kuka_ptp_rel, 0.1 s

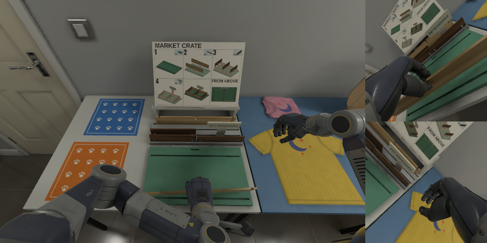R joints 83 53 -74 101 59 -72 -7, 474 -358 208, 0 0 -100, 97 24 0, 13, tips 15 33 124, 21 60 125, 4 61 125, -12 62 122, -28 63 109. L joints -6 40 -104 102 -12 -114 101, 311 -58 115, 29 9 -95, -96 1 -29, 0, tips 16 -39 124, 25 -55 125, 8 -54 126, -10 -43 56, -22 -42 51. Torso joints 671. Base. Head 0 50. Camera 110 -2 728, 64 0 -77, 0 -100 0

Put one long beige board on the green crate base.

R: GRIP(12.9)
L: PTP_REL {A1 0.36, A2 0.09, A3 -0.10, A4 -0.29, A5 0.54, A6 0.74, A7 -0.62}
